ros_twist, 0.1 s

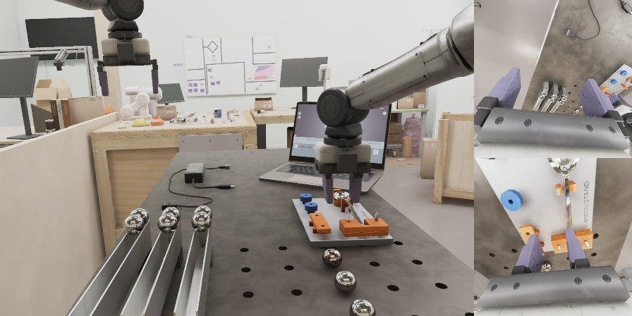R 320 -422 1026, 0 0 -100, -27 -96 0, 39. L 542 -35 1242, 0 0 -100, 0 -100 0, 94. Base. Camera -298 -71 1262, 95 -22 -22, -23 -97 -4

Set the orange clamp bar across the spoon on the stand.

right_twist: {linear: {x: -0.034, y: 0.140, z: -0.013}, angular: {x: -0.01, y: 0.00, z: 0.10}}
right_gripper: {position: 0.043}
left_twist: {linear: {x: 0.000, y: 0.000, z: 0.000}, angular: {x: 0.00, y: 0.00, z: 0.00}}
left_gripper: {position: 0.094}
cmd_vel: {linear: {x: 0.000, y: 0.000}, angular: {z: 0.00}}
